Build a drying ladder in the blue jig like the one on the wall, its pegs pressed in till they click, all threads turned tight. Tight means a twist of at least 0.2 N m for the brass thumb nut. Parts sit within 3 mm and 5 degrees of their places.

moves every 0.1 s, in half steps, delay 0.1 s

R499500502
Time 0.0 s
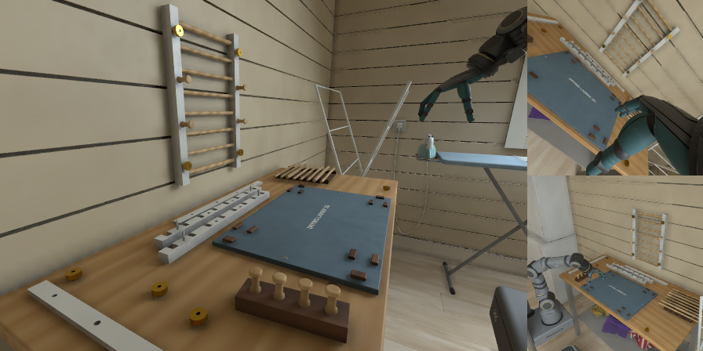C515 R617501415500600500417500555080t513490603i518589604m503590605e640479329

R499496502
R499484502e500486500
R499470502e500468500
R499454502e500454500
R499442502e498450503
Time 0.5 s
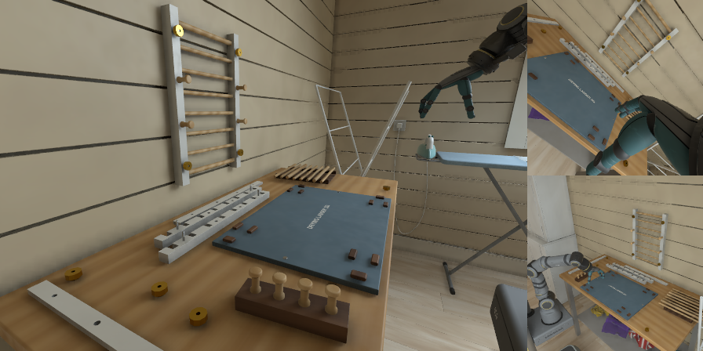C515 R617499415500600500417500555080t513490603i518589604m503590605e640477329

R499440502e498450503
R499446502e499450502
R499450502e500450500
R499450502e500450500
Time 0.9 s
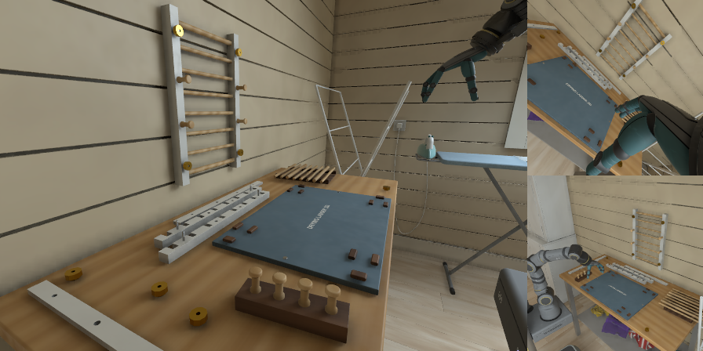C515 R617488415500600500417500555080t513490603i518589604m503590605e640468330

R499450502e500450500
R499450502e500450500
R499452502e501450498
R499452502e501450498
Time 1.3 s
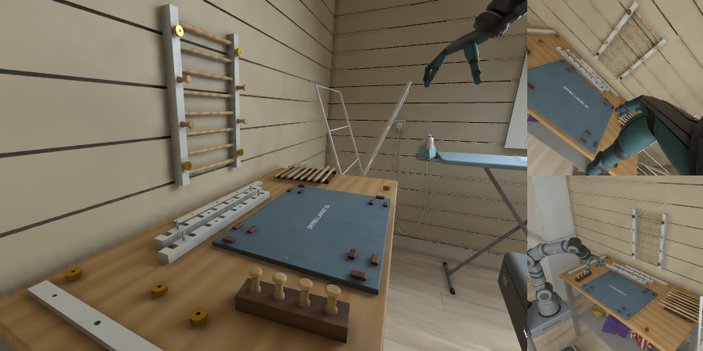C515 R617479415500600500417500555080t513490603i518589604m503590605e640459330

R499458502e502450497
R499468502e504456495
hold
hold
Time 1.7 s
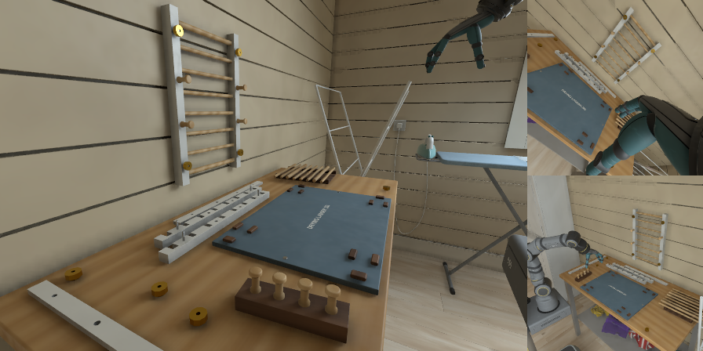C515 R617470415500600500417500555080t513490603i518589604m503590605e641448329

hold
hold
hold
B501501501
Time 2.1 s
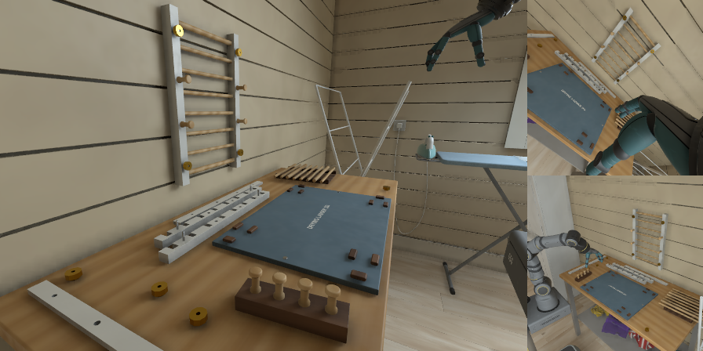C515 R617470415500600500417500555080t513490603i518589604m503590605e641448329

B507507504
B517518510
B528529516
B536537520
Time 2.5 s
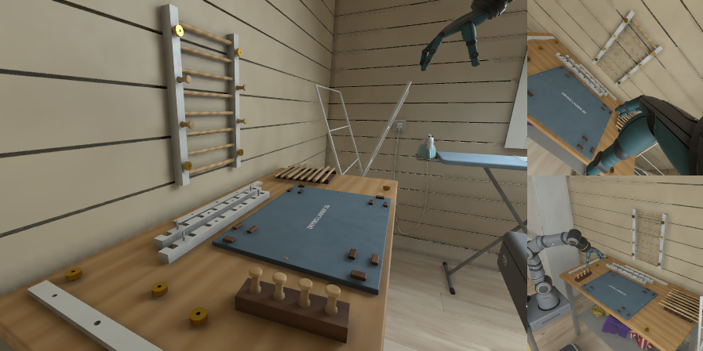C515 R610470414500600500416500554080t513490603i518589604m503590605e636448328

B539541522
B537539521
B531533518
B522523513
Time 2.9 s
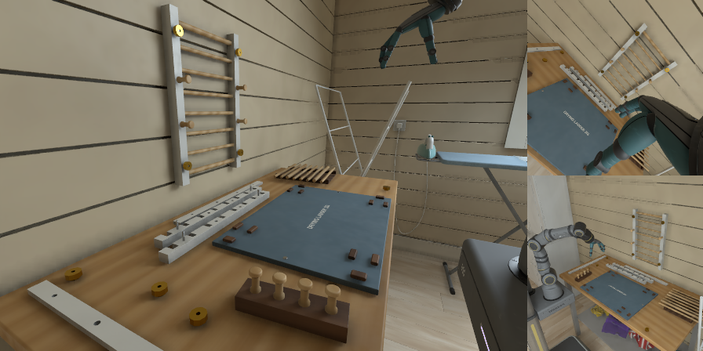C515 R581470405500600501412500548080t513490603i518589604m503590605e614448322

B511512507
hold
hold
hold
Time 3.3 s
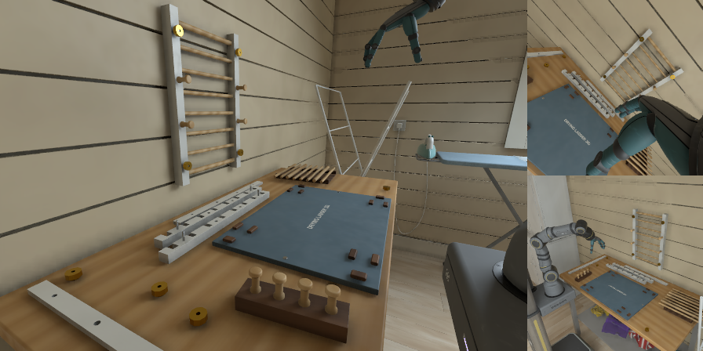C515 R574470403500600500412500547080t513490603i518589604m503590605e606448319

hold
hold
hold
R477500501t500501501i500499501m500498500
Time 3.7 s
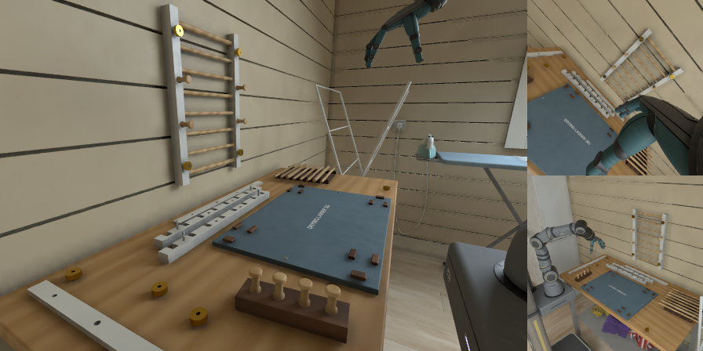C515 R574470403500600500412500547080t513490603i518589604m503590605e606448319

R450500500t500507501i500493501m500493500
R409500500t500511501i500488501m500488500
R378500501t500515501i500490500m500488500
R359500502t500513500i500494499m500488500
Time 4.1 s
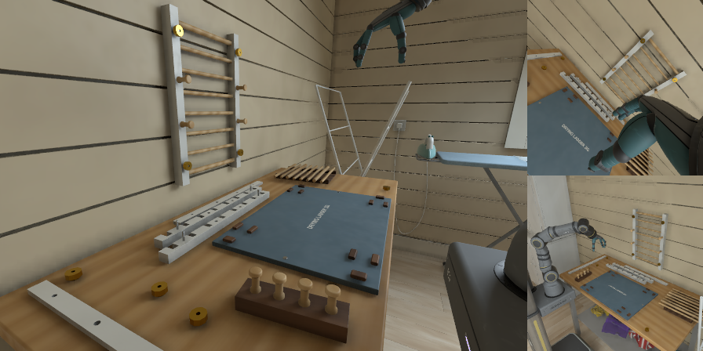C515 R563470403500600500412500547069t513498604i518579607m503581605e605448320

R353502499t500512500i500493499m500488500
R353504499500498500500t500505500i500491500m500495500
R354508500t500504500i500496500m500495500
R357522506i500496500
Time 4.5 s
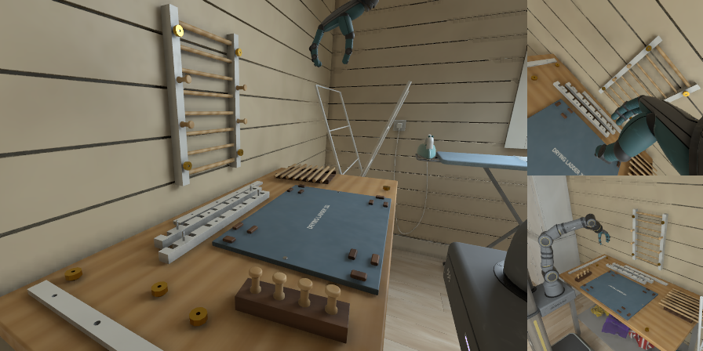C515 R536471402501600500411501546047t513510605i518569606m503569605e597448326

R364542510t500508499i500496499m500497499
R375564514t500501500i500498500m500499500
R386584519t500507499i500495499m500497499
R402600523500498503500t500497500i500501500m500500501
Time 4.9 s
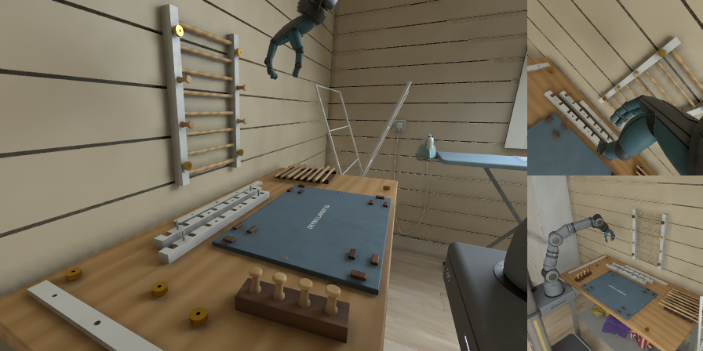C515 R512479404501600500411501546039t513514604i518566605m504567605e584452335

R415614527i500501500
R429622529m500501500
R440628532
R450634533
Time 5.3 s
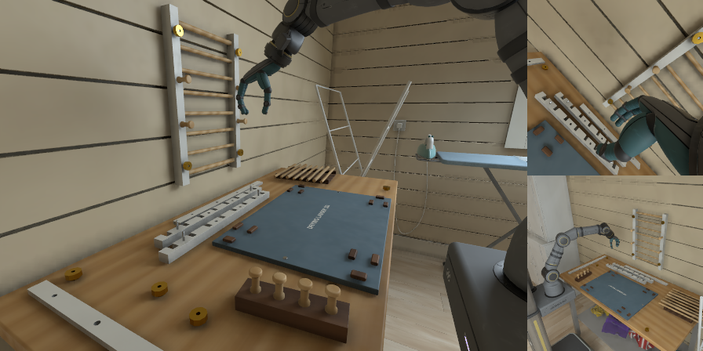C515 R496500408500600500411500545041t513512604i518566605m504566605e574457341

R459636532
R463638534
R464636532
R464636532
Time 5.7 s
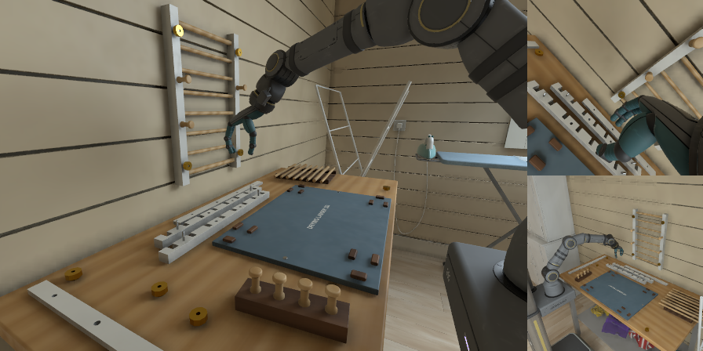C515 R487525414500600500411500545042t513512604i518566605m504566605e566465348

R464636532
R464636532
R464630529
R474608522
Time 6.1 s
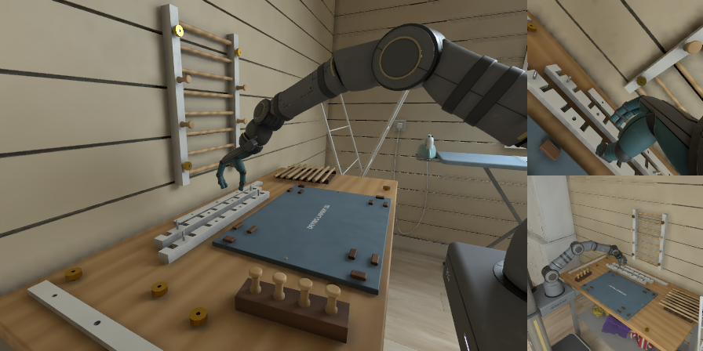C515 R480551420500600500411500545042t513512604i518566605m504567605e558479356

R485578513
R495540506
R500516503
hold
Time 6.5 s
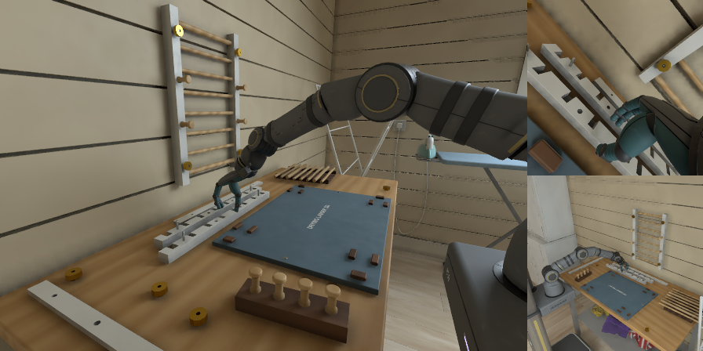C515 R478564422500600500411500545042t513512604i518566605m504567605e554490361

hold
hold
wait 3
R501508501
R500518503
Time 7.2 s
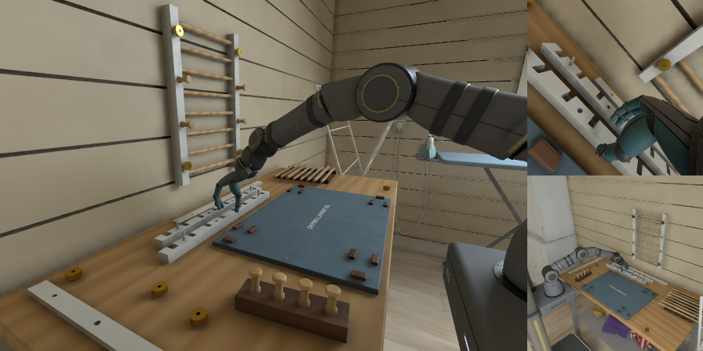C515 R478564422500600500411500545042t513512604i518566605m504567605e554491361

R500526503500502497500
R501526501
R500520500500500500500
R500514500
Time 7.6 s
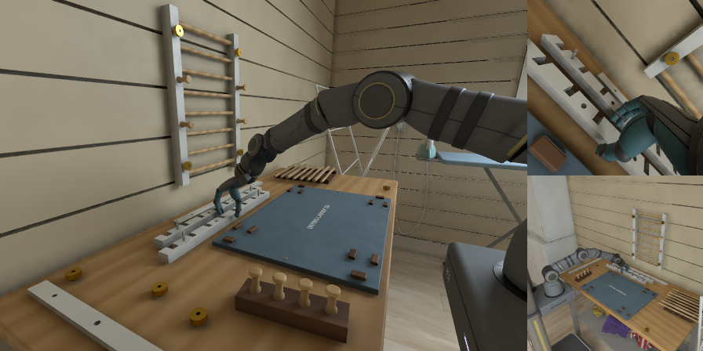C515 R478569423501600500411501546042t513512604i518566605m504566605e553493361

hold
Rm500501501
hold
Rm500502501
Rm500502501
Rt501506500i500493500m500500501
Rt501512500i500488500m500495500
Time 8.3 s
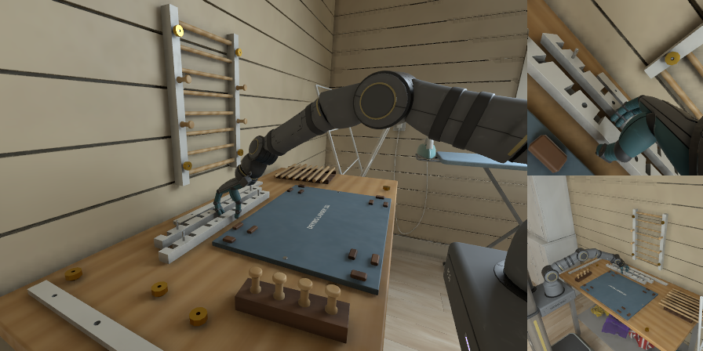C515 R478569423499600501411499546042t513512604i518566605m504566605e554493362

Rm500485499
Rm500485500
Rt501507500i500495500m500485499
R503502500t501511499i500493499m500490498
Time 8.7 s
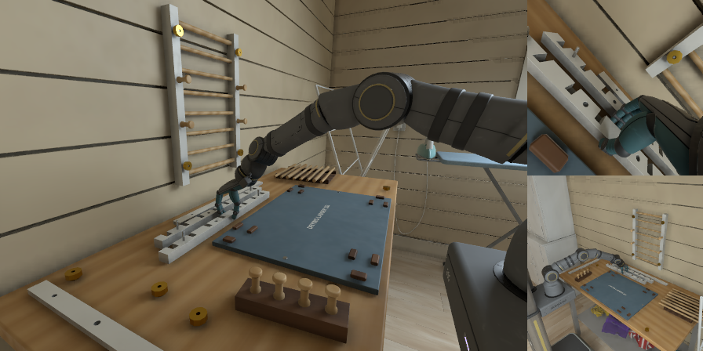C515 R478570423500600500411500546024t513520605i518557606m503557606e554494362

Rt502516498i500492499m500492497
Rt502520496i500491498m500494496
Rt502524494m501497495
Rt502527492i499490497m501499496
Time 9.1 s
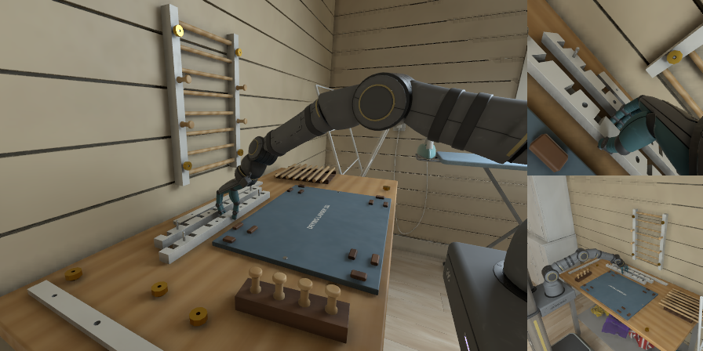C515 R478570423500600500411500545023t514520606i518555606m503556606e554494362

hold
hold
hold
R500498500
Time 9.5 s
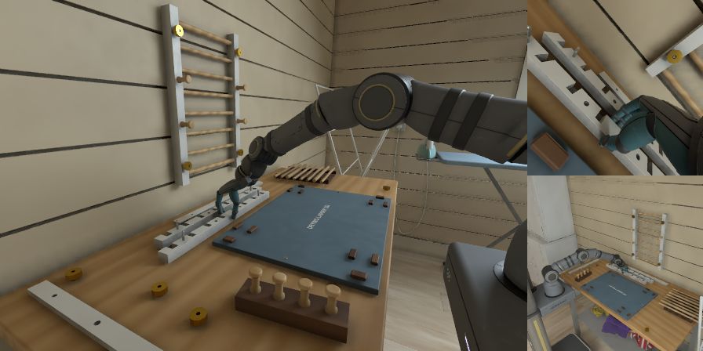C515 R478570423500600500411500545023t514524605i518559606m504560604e554494362

R500492500
R500476500
R500460500
R500454500
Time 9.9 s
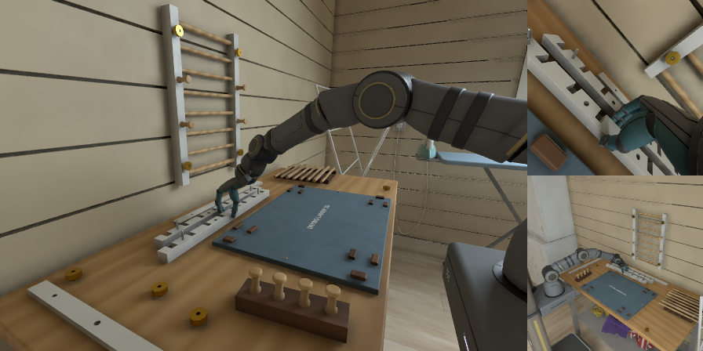C515 R478568423500600500411500545023t514524605i518559607m504560604e554493361

R500460500
R500474500
hold
hold
